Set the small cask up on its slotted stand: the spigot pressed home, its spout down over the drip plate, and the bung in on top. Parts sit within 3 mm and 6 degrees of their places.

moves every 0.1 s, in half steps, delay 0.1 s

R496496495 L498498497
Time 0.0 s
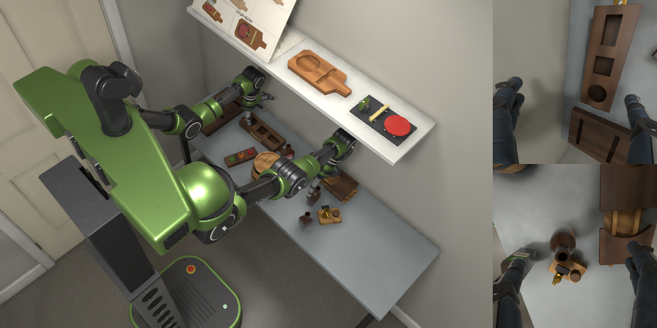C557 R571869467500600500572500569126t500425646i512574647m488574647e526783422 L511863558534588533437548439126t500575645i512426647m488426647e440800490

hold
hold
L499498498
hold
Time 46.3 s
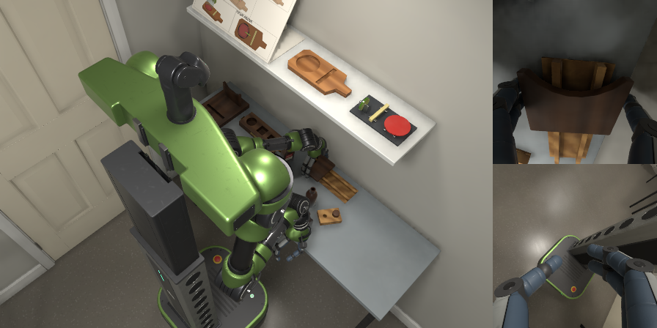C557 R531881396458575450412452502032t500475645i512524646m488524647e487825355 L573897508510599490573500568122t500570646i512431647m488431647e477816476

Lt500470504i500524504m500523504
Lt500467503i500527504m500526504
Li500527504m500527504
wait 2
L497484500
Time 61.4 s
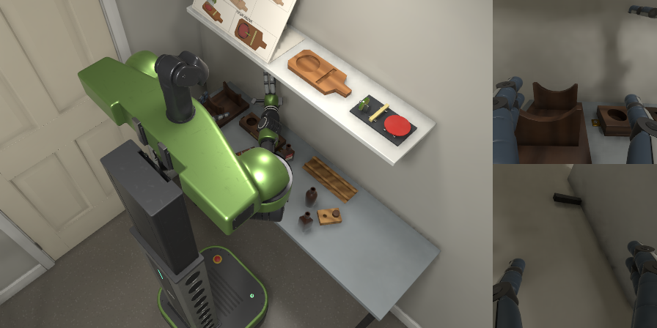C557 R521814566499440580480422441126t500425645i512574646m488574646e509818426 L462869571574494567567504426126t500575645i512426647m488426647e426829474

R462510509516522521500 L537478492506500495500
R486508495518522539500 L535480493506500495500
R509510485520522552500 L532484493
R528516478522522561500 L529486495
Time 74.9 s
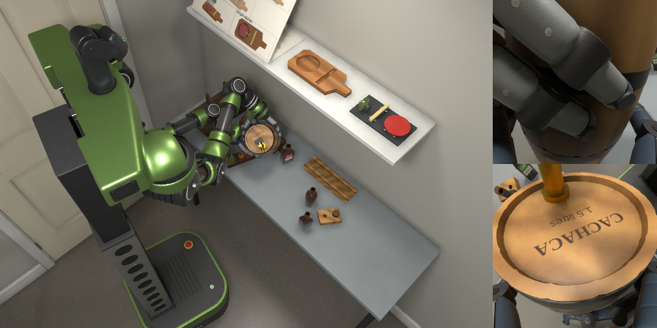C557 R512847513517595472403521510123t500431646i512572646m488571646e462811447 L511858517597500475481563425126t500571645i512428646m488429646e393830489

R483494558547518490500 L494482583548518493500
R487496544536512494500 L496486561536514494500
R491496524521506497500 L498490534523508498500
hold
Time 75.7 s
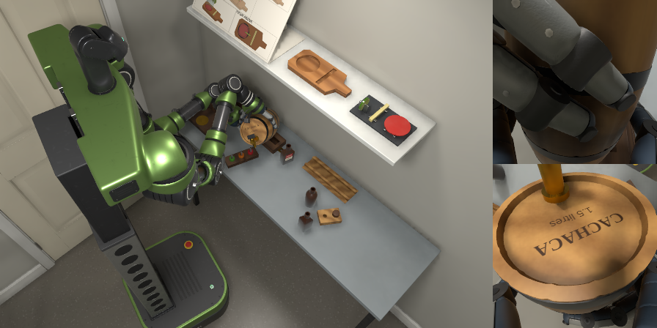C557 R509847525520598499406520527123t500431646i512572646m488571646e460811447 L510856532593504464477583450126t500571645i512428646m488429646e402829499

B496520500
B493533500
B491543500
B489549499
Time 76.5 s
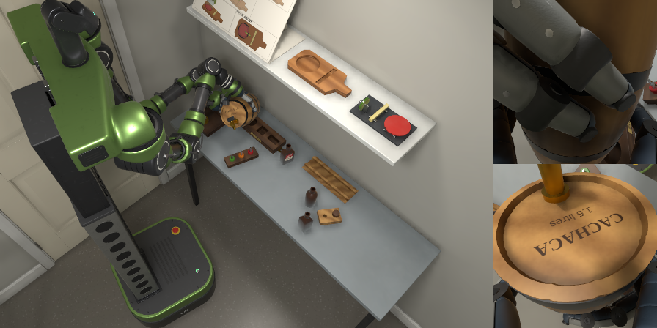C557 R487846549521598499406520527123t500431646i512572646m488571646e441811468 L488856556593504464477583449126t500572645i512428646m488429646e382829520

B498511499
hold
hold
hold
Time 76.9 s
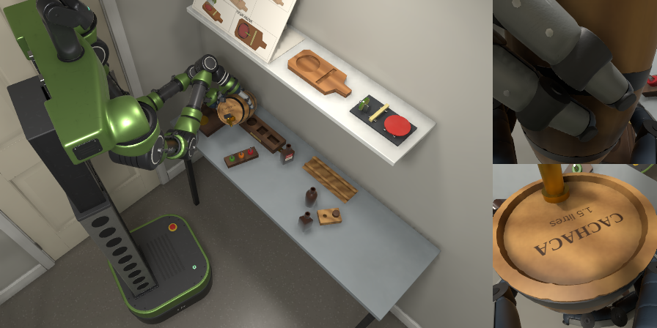C557 R485847551520598499406520527123t500431646i512572646m488571646e437811473 L486856558593504464477583450126t500572645i512428646m488429646e378829525

hold
hold
hold
hold
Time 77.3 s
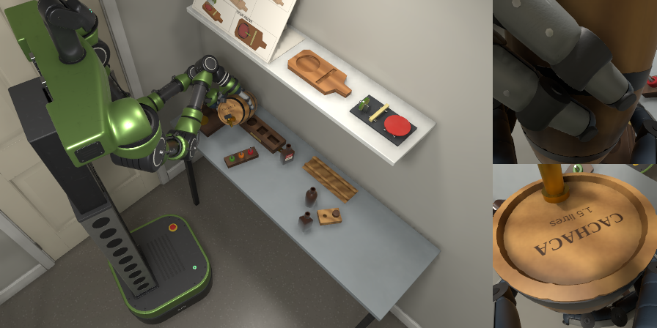C557 R486846551520598499406520527123t500431646i512572646m488571646e437811473 L486856558593504464477583450126t500572645i512428646m488429646e378829525

Rt500534504i500468505
hold
hold
hold
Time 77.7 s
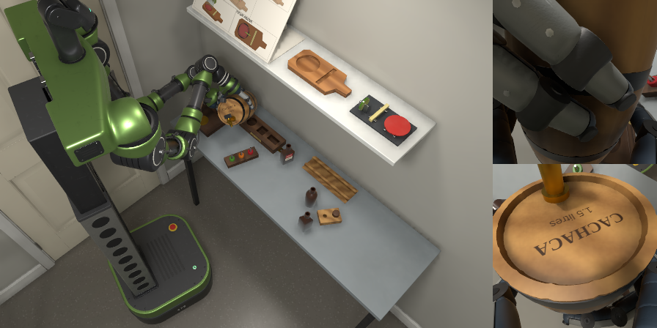C557 R486847550520598499406520527123t500431646i512572646m488571646e436811473 L486856558593504464477583450126t500572645i512428646m488429646e378829525

R490496515514504499500 L494494521514504499500
R485498534528510497500 L489490545528510497500
R477500556542516499500 L484486573544518500500
R473500568553522502500 L480482587552522503500
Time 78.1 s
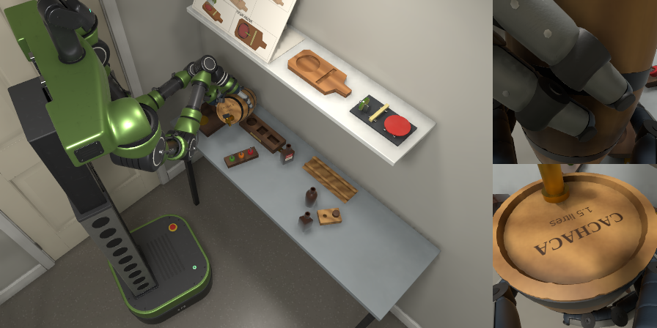C557 R484847555521597508407517533123t500431646i512572646m488571646e436811473 L485855563592507461476588459126t500572645i512428646m488429646e379829526

R465500575557526506500 L474480595556526507500
R459500575556528510500 L468476593558528511500
R455498574554532516500 L463476589554532516500
R450498573552534519500 L462476585553534520500
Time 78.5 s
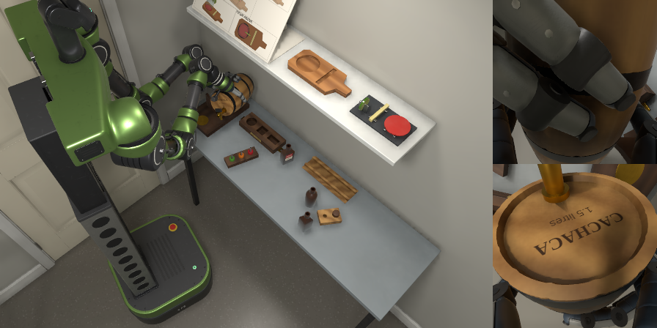C557 R478848569520591537414499550123t500431646i512572646m488571646e434811473 L480853579584526453468595495126t500572645i512428646m488430646e385826536

R447504571550536521500 L461482579551536523500
R448512566548536521500 L462490572548536524500
R454528556540532520500 L467510559539532522500
R461540541531526515500 L473526542532528518500
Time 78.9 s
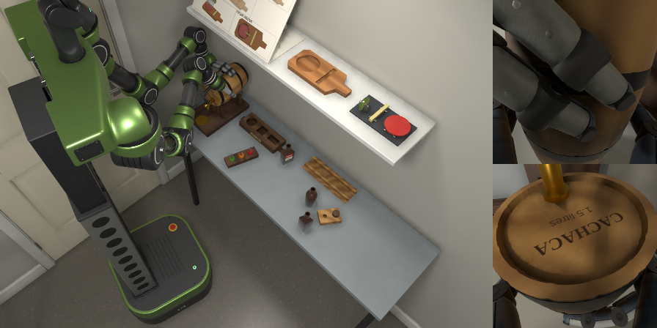C557 R469849583520579558428471564123t500431646i512572646m488571646e432810476 L473852593568551447459586531126t500572645i512428646m488430647e391821546

R475540524520518511500 L483530524521518512500
R485530509512510505500 L490526510513510506500
R493514499
R497504495 L497504497
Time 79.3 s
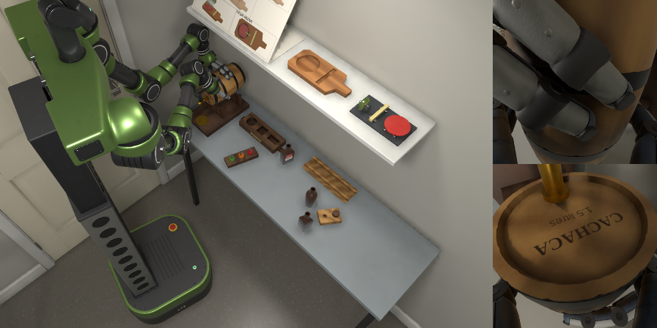C557 R465856588522573565438459566123t500431646i512572646m488571646e430809477 L470858598558562447458579545126t500572645i512428646m488430647e394818550

R498496496500500500500
hold
hold
R498502496497500497500 L500502497498500499500m500528505
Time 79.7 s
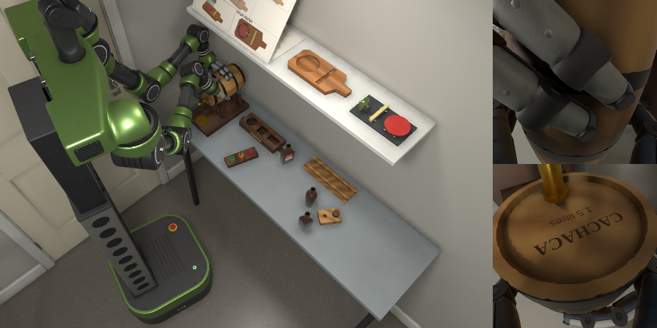C557 R465857588522572565438459566123t500431646i512572646m488571646e430809477 L470859598558562447458578546126t500572645i512428646m488430647e394819550

R498508496497502495500 L500510497497502497500
R498520496497502495500 L500520497495502496500
R498528496497502495500 L500528497
R498528496 L500528497
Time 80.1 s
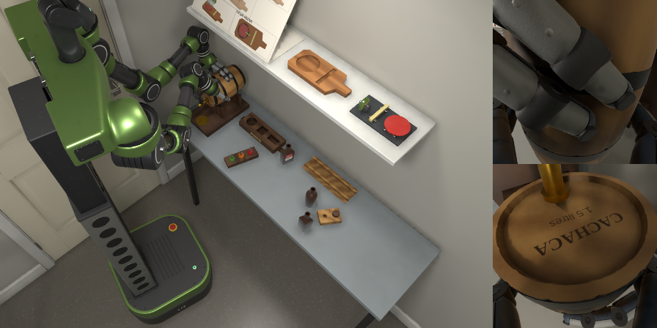C557 R465860588524573564437461568123t500431646i512571646m488571646e430808478 L470861598559560446460580544126t500572645i512428646m488430647e394818550

R498524496498500499500 L500524497
R498514496 L500514497
R499508494 L498508496
hold
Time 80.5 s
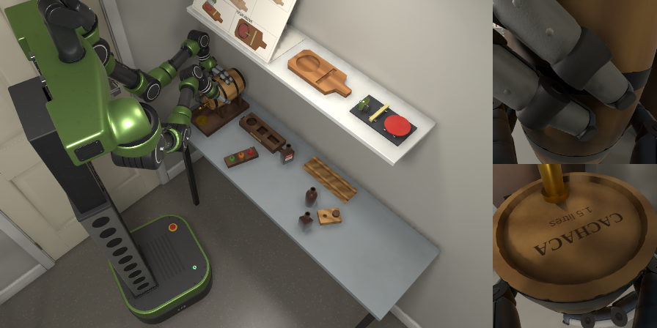C557 R465865588524573563437462568123t500431646i512571646m488571646e430807479 L470866599559559445460581544126t500572645i512428646m488430647e393818550

hold
hold
L498498499500500500500
hold
R498496496500500500500 L498496499
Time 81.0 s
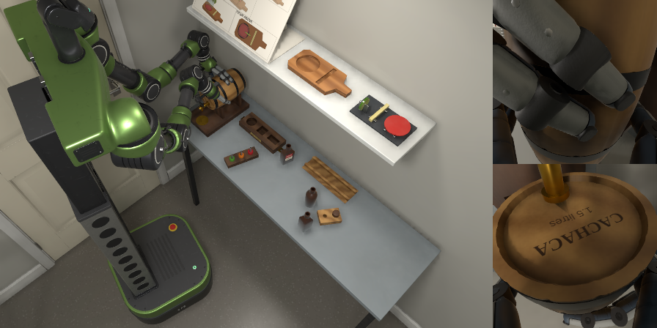C557 R465865588524573564437462568123t500431646i512572646m488571646e430807479 L470866598559559445460580544126t500571645i512428646m488429646e394818550

R498496496
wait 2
R498498496t500528504i500472505m500474505 L498498496t500470506i500528506m500524505
Rt500512503i500489503m500489503 Lt500488504i500511504m500510503
Rt500499500i500501500m500501500 Lt500501500i500499500m500499500
Rt500499500i500502500m500502500 Lt500502500i500498500m500498500
Rt500498500i500503500m500503500 L500498497t500502500i500498500m500497500
R500498497t500497500i500503499m500503499 Lt500503500i500497499m500497499
Rt500493498i500505498m500505498 Lt500506498i500496498m500495498
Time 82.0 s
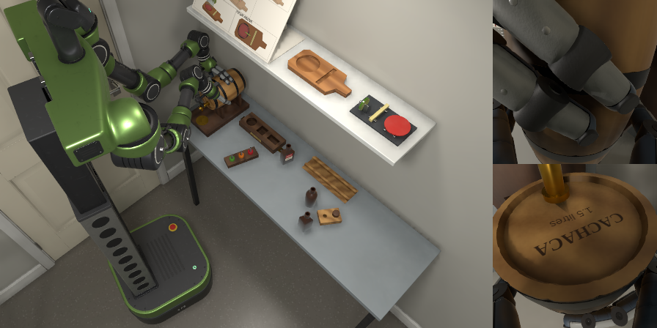C557 R465865588524573564437462568126t500427645i512575646m488574646e430807479 L470866599559559445460580544126t500575644i512424645m488425646e394818550

Ri500504498m500504498 Li500497499m500497499
Ri500501499m500502499 Lt500502499i500499500
hold
hold
R496488489 L492492504i500501500
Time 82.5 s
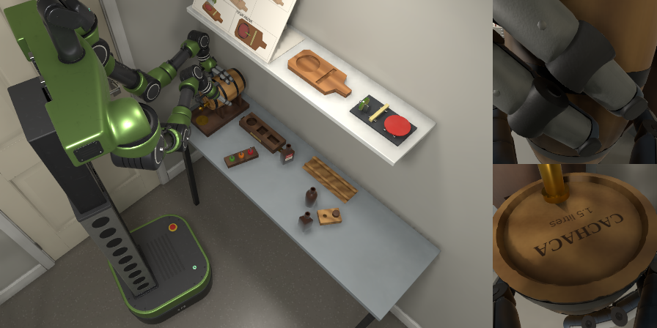C557 R465865588524573563437462568126t500421643i512578644m488578644e430807479 L470866598559559445460580544126t500579643i512421644m488422645e394818550

R491478480t500502501i500501500m500498501 L484484510
R485462465498500499500t500510502i500492502m500490502 L475474521
R483450455500498497500t500511502i500491503m500489502 L467466527
R494438464499484486500t500511501m500489501 L466466529
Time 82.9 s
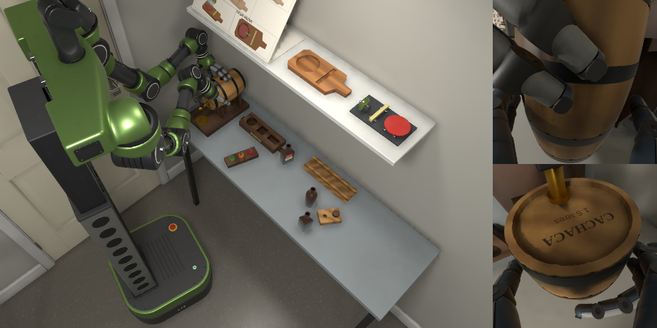C557 R464861584525574563437462568126t500427645i512574645m488572646e429810476 L467864601559559445460580544126t500579643i512422644m488422645e393818551

R508434478496468471500t500513500i500488501m500487500 L471470526
R522434495491456457500t500512500i500487500m500488500 L481476520
R532440503488452449500t500512500i500488500m500488500 L487482515501500498500
R536444506485452446500t500512500i500489500m500487500 L491486511501498498500
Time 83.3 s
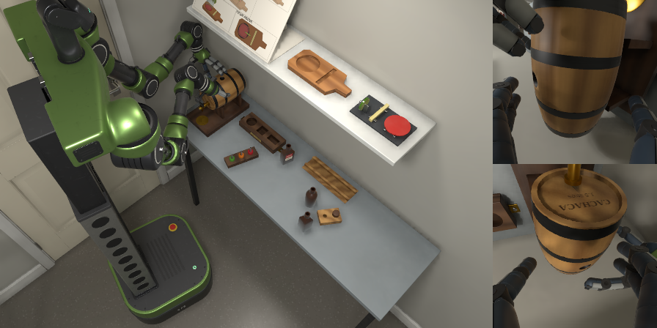C557 R465849581525571566420477555099t500442645i512559647m488557646e428815469 L463859606559559445460580544126t500579643i512422644m488422645e392817554

R540448505482452444500t500512500i500488500m500487500 L492488509
R545450498477456440500t500512500i500488500m500488500 L494490508
R552452493472460436500t500512500i500488500m500488500 L494490508503498500500
R561452485465464432500t500512500i500488500m500488500 L494490508
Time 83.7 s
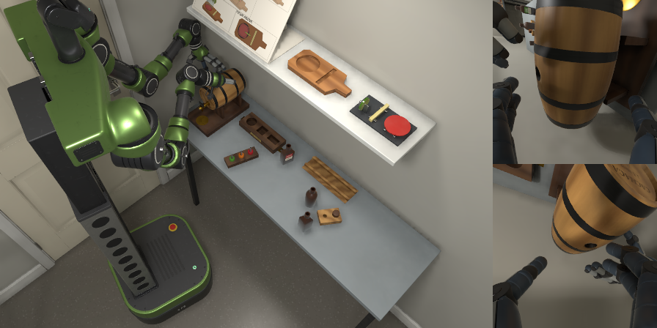C557 R473840583530570565405514529071t500456645i512546647m488542646e428816467 L461857608560559446460580544126t500579643i512422644m488422645e391817555

R573452477459466427500t500505500i500488500m500495500 L495490509503498500500
R585452466453472425500t500505500i500495500m500495500 L494488511
R594454458448478424500t500504500i500495500m500497500 L495488512503498500500
R603452447443486425500t500503500i500498500m500498500 L495488512
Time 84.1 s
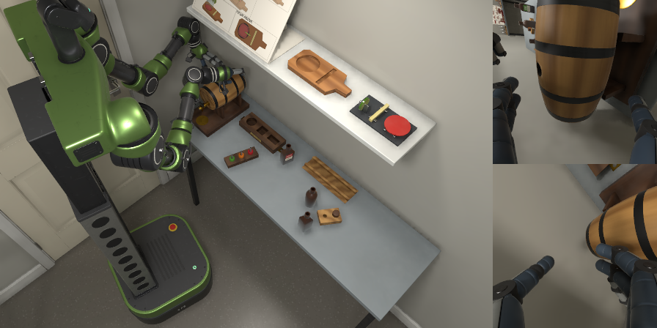C557 R485833580546569557415553505053t500464646i512535647m488534646e430818464 L461856610561560448460580545126t500579643i512422644m488422645e391816556

R610454438439492426500t500510498i500492499m500493499 L495490512503496500500
R612456429438498431500t500502500i500499500m500499500 L494490511
R615458423437504435500t500499500i500499500 L495490509503496500500
R612460416437510441500 L496490507
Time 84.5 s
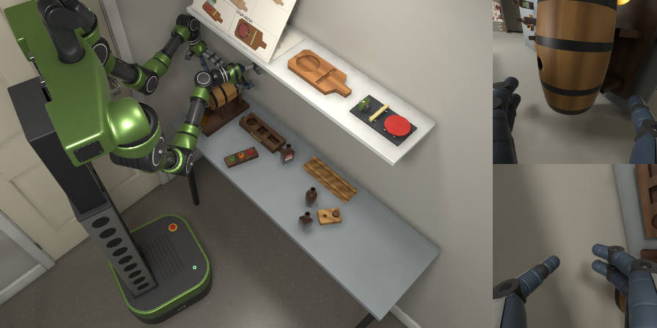C557 R507824568575557534451582471042t500471645i512531646m488530646e434819461 L460855613562560450459579545126t500579643i512422644m488422645e391816557

R610462409438516444500 L496490507504498498500
R605462403438520449500 L496492507
R602462400437522451500 L496492507
R598460397436524455500 L496492507501498498500
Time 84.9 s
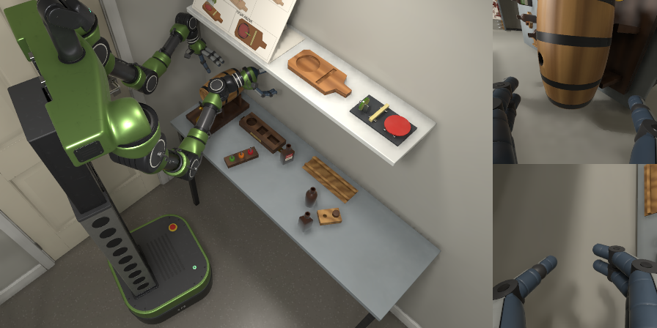C557 R528817552593536507474578443046t500468645i512531647m488531646e438820458 L459853615563561451459579546126t500579643i512422644m488422645e391815558

R593462393435528457500 L496492507
R587460388433532458500 L496492507503496500500
R582458384429534457500 L496492507
R576454382426538460500 L496492507503498500500
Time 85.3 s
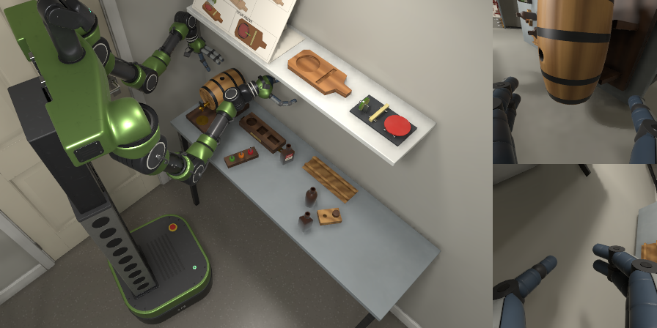C557 R545810533598507481480555419046t500468645i512531647m488531646e443820454 L459852617564561453459579546126t500579643i512422644m488422645e391815559

R571454382424540461500 L496492507501498498500
R564456387423542465500 L496492507501498498500
R557460392421542467500 L496490507503498500500
R551462397422542469500 L498490506503498500500
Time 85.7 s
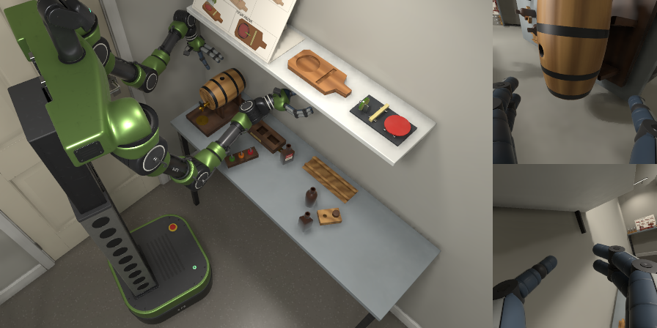C557 R556802515590475465470524408046t500468645i512531647m488531646e447821450 L459851618565561454459578546126t500579643i512422644m488422645e390815559

R544466402422542472500 L498492506503498500500
R530476429442532479500 L497494503
hold
R503494487490506497500
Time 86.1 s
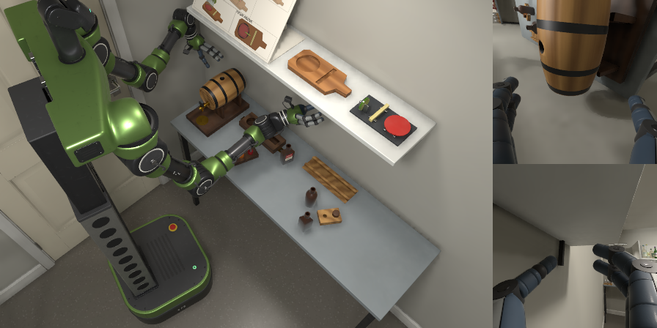C557 R564795499574444463449489415046t500468645i512531647m488531646e451822445 L458850620565562456458578547126t500579643i512422644m488422645e390814560

hold
hold
hold
hold
